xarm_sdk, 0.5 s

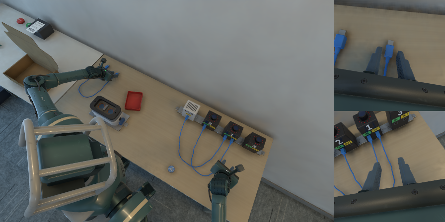R 491 -374 996, 70 1 -72, 2 -100 0, 36. L 506 540 824, 68 4 -73, 6 -100 0, 30. Base. Camera 140 -248 1889, 35 28 -89, 69 -72 5
right.set_servo_cartesian([491.1, -374.2, 996.2, 179.7, -44.3, 1.3])
right.set_gripper_position(276)
left.set_servo_cartesian([505.7, 540.0, 824.2, -179.9, -43.0, 3.2])
left.set_gripper_position(235)
base.move(0.0, 0.0, 0.0)

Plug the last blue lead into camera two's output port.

left.set_servo_cartesian([514.6, 539.8, 815.9, -179.8, -43.1, 4.0])
